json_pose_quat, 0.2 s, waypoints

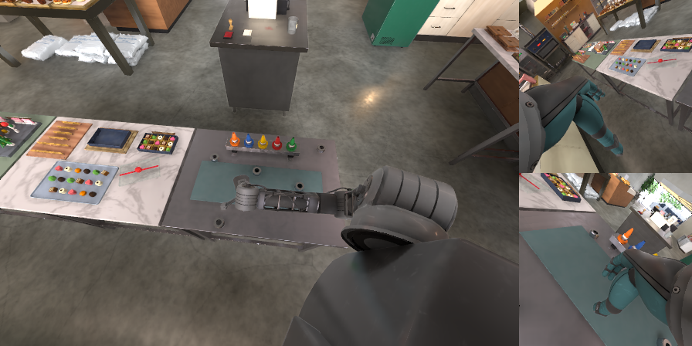R 410 -267 94, 0 -1 -100, 71 -70 0, 57, tips 15 10 124, 24 83 125, 7 83 125, -10 41 66. L 553 293 437, 0 0 -100, -100 0 0, 96, tips 15 12 123, 21 -106 124, 4 -106 125, -13 -107 122. Base. Head -60 62. Camera 192 -56 819, 24 -41 -88, -86 -50 0
{"right": {"position": [0.410, -0.267, 0.094], "rotation": [0.003, 0.923, 0.384, -0.002], "gripper": 0.057, "thumb": [0.015, 0.010, 0.124], "index": [0.024, 0.083, 0.125], "middle": [0.007, 0.083, 0.125], "ring": [-0.010, 0.041, 0.066]}, "left": {"position": [0.553, 0.293, 0.437], "rotation": [0.000, -0.707, 0.707, 0.000], "gripper": 0.096, "thumb": [0.015, 0.012, 0.123], "index": [0.021, -0.106, 0.124], "middle": [0.004, -0.106, 0.125], "ring": [-0.013, -0.107, 0.122]}, "base": [0.000, 0.000, 0.000], "head": [-1.042, 1.080]}

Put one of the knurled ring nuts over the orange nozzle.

{"right": {"position": [0.429, -0.172, 0.064], "rotation": [0.001, 0.902, 0.432, -0.001], "gripper": 0.058, "middle": [0.007, 0.082, 0.125], "ring": [-0.010, 0.041, 0.065]}, "left": {"position": [0.553, 0.292, 0.437]}, "head": [-1.027, 1.077]}
